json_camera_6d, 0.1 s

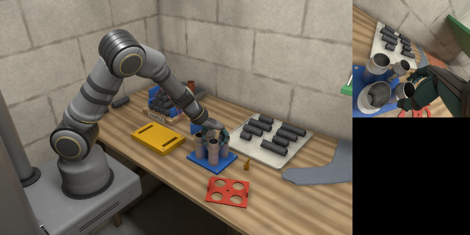R 134 88 1056, 5 87 50, 100 -5 0, 45, tips 14 9 105, 21 67 105, 6 67 106. Base. Camera 734, -6 -86 -51
{"arm": {"position": [0.134, 0.088, 1.056], "rotation": [-0.025, -0.498, 0.867, 0.999, -0.052, -0.001], "gripper": 0.045, "thumb": [0.014, 0.009, 0.105], "index": [0.021, 0.067, 0.105], "middle": [0.006, 0.067, 0.106]}, "base": [0.000, 0.000, 0.000]}

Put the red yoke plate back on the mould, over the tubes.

{"arm": {"position": [0.138, 0.074, 1.036], "rotation": [-0.003, -0.503, 0.864, 1.000, -0.019, -0.008], "gripper": 0.046, "thumb": [0.013, 0.009, 0.105], "index": [0.021, 0.069, 0.105], "middle": [0.006, 0.068, 0.106]}, "base": [0.000, 0.000, 0.000]}
